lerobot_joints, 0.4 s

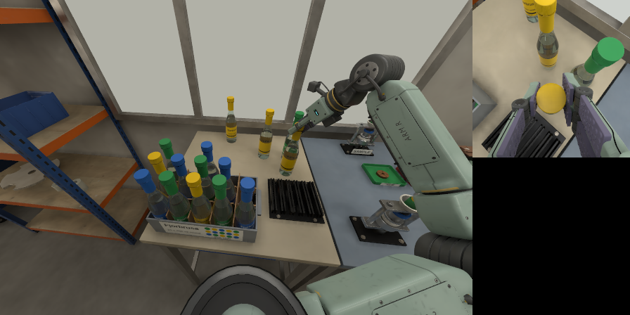R joints 77 92 -57 99 -74 88 -12, 733 -152 219, 44 36 -82, 64 -77 0, 30. Torso joints 616. Base. Head 6 42. Camera 239 9 512, 74 8 -67, 11 -99 0
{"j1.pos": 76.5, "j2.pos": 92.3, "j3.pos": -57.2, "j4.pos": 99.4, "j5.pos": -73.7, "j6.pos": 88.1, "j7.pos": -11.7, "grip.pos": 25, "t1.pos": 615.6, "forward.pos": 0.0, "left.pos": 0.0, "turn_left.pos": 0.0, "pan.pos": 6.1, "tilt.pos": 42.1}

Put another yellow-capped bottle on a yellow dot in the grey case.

{"j1.pos": 75.4, "j2.pos": 96.0, "j3.pos": -54.2, "j4.pos": 96.3, "j5.pos": -70.5, "j6.pos": 90.5, "j7.pos": -11.5, "grip.pos": 0, "t1.pos": 615.9, "forward.pos": -0.2, "left.pos": 0.2, "turn_left.pos": 0.0, "pan.pos": 6.0, "tilt.pos": 42.0}
